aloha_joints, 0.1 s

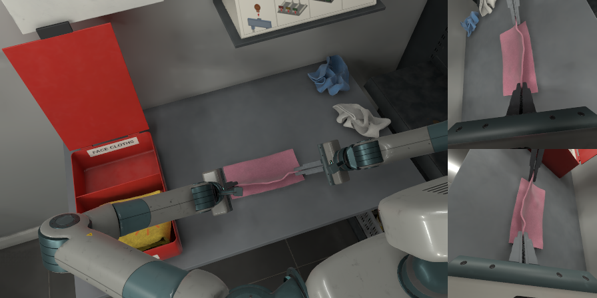R joints 59 48 -97 121 -152 41 -3, 535 -94 40, 42 52 -75, 88 -2 48, 3. L joints 72 49 -112 120 -152 37 2, 550 129 41, 41 -46 -79, -88 3 -47, 3. Torso joints 743. Base. Camera 2 270 1126, 54 -12 -83, -30 -95 -6
[1.264, 0.850, -1.954, 2.087, -2.647, 0.646, 0.027, 0.02, 1.032, 0.843, -1.701, 2.111, -2.657, 0.710, -0.051, 0.02, 0.743, 0.000, 0.000, 0.000]

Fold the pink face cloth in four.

[1.215, 0.858, -1.933, 2.082, -2.716, 0.639, 0.037, 0.00, 0.986, 0.843, -1.686, 2.111, -2.727, 0.713, -0.038, 0.00, 0.743, 0.000, 0.000, 0.000]
